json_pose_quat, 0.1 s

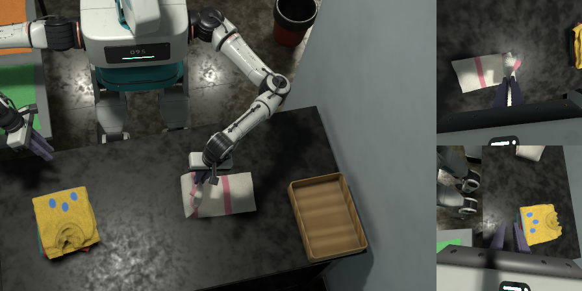R 373 -316 171, 21 41 -89, 98 -9 19, 21. L 512 162 169, 0 -19 -98, 0 -98 19, 8. Base. Camera 1182 7 1882, -41 12 -90, 13 99 7
{"right": {"position": [0.373, -0.316, 0.171], "rotation": [0.079, -0.704, -0.670, -0.222], "gripper": 0.021}, "left": {"position": [0.512, 0.162, 0.169], "rotation": [0.094, 0.996, -0.002, -0.001], "gripper": 0.008}, "base": [0.000, 0.000, 0.000]}

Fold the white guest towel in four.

{"right": {"position": [0.372, -0.316, 0.171]}, "left": {"position": [0.513, 0.189, 0.162], "rotation": [0.134, 0.991, -0.002, -0.001], "gripper": 0.006}}
